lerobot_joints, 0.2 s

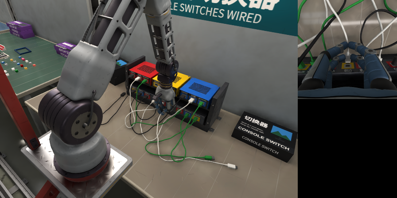R joints 4 37 123 0 19 -92, 712 -34 870, 2 0 -100, 4 100 0, 0, tips 19 -5 147, 18 9 147, -18 14 146, -18 -12 145. Torso joints 464. Base. Camera 66 -386 1481, 66 46 -59, 58 -81 2
{"j1.pos": 4.1, "j2.pos": 36.6, "j3.pos": 123.1, "j4.pos": -0.5, "j5.pos": 19.1, "j6.pos": -91.6, "grip.pos": 0, "thumb_x.pos": 19.0, "thumb_y.pos": -4.7, "thumb_z.pos": 146.9, "index_x.pos": 18.4, "index_y.pos": 9.1, "index_z.pos": 147.4, "middle_x.pos": -18.4, "middle_y.pos": 14.0, "middle_z.pos": 145.9, "ring_x.pos": -18.4, "ring_y.pos": -11.6, "ring_z.pos": 145.5, "t1.pos": 463.8, "forward.pos": 0.0, "left.pos": 0.0, "turn_left.pos": 0.0}

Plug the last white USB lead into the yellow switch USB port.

{"j1.pos": 4.5, "j2.pos": 36.7, "j3.pos": 122.8, "j4.pos": -0.3, "j5.pos": 19.3, "j6.pos": -94.9, "grip.pos": 0, "thumb_x.pos": 18.5, "thumb_y.pos": 36.6, "thumb_z.pos": 112.1, "index_x.pos": 18.4, "index_y.pos": -44.6, "index_z.pos": 94.9, "middle_x.pos": -18.4, "middle_y.pos": -38.6, "middle_z.pos": 100.3, "ring_x.pos": -18.4, "ring_y.pos": 39.1, "ring_z.pos": 100.1, "t1.pos": 463.8, "forward.pos": 0.0, "left.pos": 0.0, "turn_left.pos": 0.0}
